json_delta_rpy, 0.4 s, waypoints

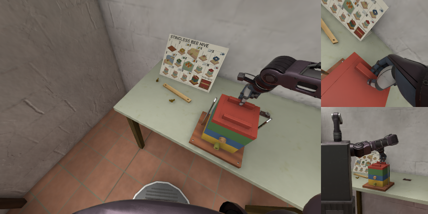R 494 -317 233, -24 9 -97, 88 -41 -25, 13, tips 13 26 104, 20 51 105, 5 51 105, -8 36 47, -18 35 42. Base. Camera 125 3 645, 60 5 -80, 8 -100 0

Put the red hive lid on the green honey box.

{"arm": {"position": {"x": -0.4, "y": 0.0, "z": -0.5}, "rotation": {"roll": 0.1, "pitch": 0.3, "yaw": 0.0}, "grip": 0.36, "thumb": {"thumb_x": 0.0, "thumb_y": -8.9, "thumb_z": 0.1}, "index": {"index_x": 0.4, "index_y": 10.4, "index_z": 0.1}, "middle": {"middle_x": 0.2, "middle_y": 10.4, "middle_z": 0.0}, "ring": {"ring_x": 0.0, "ring_y": 0.0, "ring_z": 3.0}, "little": {"little_x": 0.7, "little_y": -0.9, "little_z": 0.8}}, "base": {"forward": -0.2, "left": 0.3, "turn_left": 0.0}}
